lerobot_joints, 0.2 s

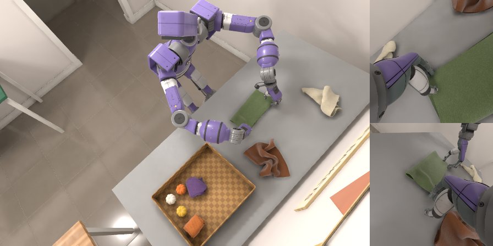R joints 97 40 -68 66 102 -79 -73, 573 -198 41, 0 -9 -100, -4 100 -9, 33, tips 15 23 124, 21 71 125, 4 71 125, -13 72 122. L joints 111 32 -96 88 63 -66 57, 577 96 25, -25 2 -97, -96 9 25, 34, tips 15 -23 124, 21 -72 125, 4 -71 125, -13 -72 122. Torso joints 385. Base. Camera 818 -632 1311, -40 22 -89, 76 62 -19
{"right_j1.pos": 97.2, "right_j2.pos": 39.7, "right_j3.pos": -68.2, "right_j4.pos": 65.7, "right_j5.pos": 101.9, "right_j6.pos": -78.6, "right_j7.pos": -72.5, "right_grip.pos": 34, "right_thumb_x.pos": 15.1, "right_thumb_y.pos": 22.8, "right_thumb_z.pos": 124.4, "right_index_x.pos": 20.8, "right_index_y.pos": 70.6, "right_index_z.pos": 125.4, "right_middle_x.pos": 4.1, "right_middle_y.pos": 70.8, "right_middle_z.pos": 125.3, "right_ring_x.pos": -12.8, "right_ring_y.pos": 71.5, "right_ring_z.pos": 121.9, "left_j1.pos": 110.7, "left_j2.pos": 32.5, "left_j3.pos": -96.3, "left_j4.pos": 88.1, "left_j5.pos": 63.5, "left_j6.pos": -65.6, "left_j7.pos": 57.4, "left_grip.pos": 35, "left_thumb_x.pos": 14.5, "left_thumb_y.pos": -22.8, "left_thumb_z.pos": 124.1, "left_index_x.pos": 21.0, "left_index_y.pos": -71.7, "left_index_z.pos": 125.2, "left_middle_x.pos": 3.9, "left_middle_y.pos": -71.2, "left_middle_z.pos": 125.3, "left_ring_x.pos": -12.8, "left_ring_y.pos": -71.9, "left_ring_z.pos": 121.7, "t1.pos": 385.1, "forward.pos": 0.0, "left.pos": 0.0, "turn_left.pos": 0.0}

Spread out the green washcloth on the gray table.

{"right_j1.pos": 97.7, "right_j2.pos": 39.7, "right_j3.pos": -68.1, "right_j4.pos": 66.6, "right_j5.pos": 101.9, "right_j6.pos": -79.0, "right_j7.pos": -71.5, "right_grip.pos": 55, "right_thumb_x.pos": 15.1, "right_thumb_y.pos": 11.8, "right_thumb_z.pos": 124.4, "right_index_x.pos": 20.8, "right_index_y.pos": 81.6, "right_index_z.pos": 125.4, "right_middle_x.pos": 4.1, "right_middle_y.pos": 81.8, "right_middle_z.pos": 125.3, "right_ring_x.pos": -12.8, "right_ring_y.pos": 81.6, "right_ring_z.pos": 121.9, "left_j1.pos": 111.5, "left_j2.pos": 32.9, "left_j3.pos": -95.8, "left_j4.pos": 89.1, "left_j5.pos": 64.1, "left_j6.pos": -66.5, "left_j7.pos": 57.0, "left_grip.pos": 61, "left_thumb_x.pos": 14.5, "left_thumb_y.pos": -11.8, "left_thumb_z.pos": 124.1, "left_index_x.pos": 21.0, "left_index_y.pos": -87.7, "left_index_z.pos": 125.2, "left_middle_x.pos": 3.9, "left_middle_y.pos": -88.2, "left_middle_z.pos": 125.3, "left_ring_x.pos": -12.8, "left_ring_y.pos": -81.9, "left_ring_z.pos": 121.7, "t1.pos": 385.0, "forward.pos": 0.0, "left.pos": -0.1, "turn_left.pos": 0.0}
